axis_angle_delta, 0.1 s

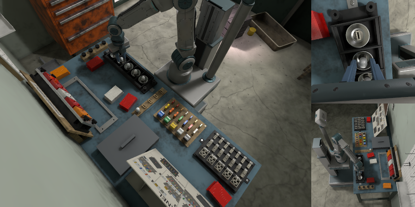R 313 -266 54, 0 0 -100, -100 9 0, 32. Base. Camera 713 377 873, -36 -30 -88, -71 70 5

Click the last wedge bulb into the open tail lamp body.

position: 0.0 0.1 0.8; rotation: 0.50 0.81 0.31 0.1
base: 0.0 0.0 0.0
